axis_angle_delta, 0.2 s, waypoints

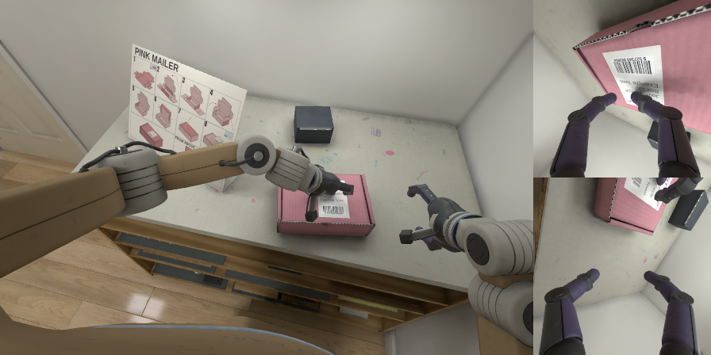R 443 -213 155, 64 9 -77, 67 43 61, 66, tips 0 -42 146, 0 41 147. L 492 -53 98, 43 -51 -74, 13 85 -51, 20, tips 0 21 148, 0 -16 147. Base. Head 16 53. Camera 88 20 653, 57 17 -80, 27 -96 0

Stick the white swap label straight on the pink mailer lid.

right position: -0.1 0.0 0.0; gripper: 6.6; thumb: 0.0 0.0 0.0; index: 0.0 0.0 0.0
left position: -0.5 -0.2 -1.0; rotation: -0.83 -0.19 -0.52 0.1; gripper: 1.6; thumb: 0.0 -0.3 -0.1; index: 0.0 0.0 0.0
base: 0.0 0.0 0.0
head: -0.1 0.0
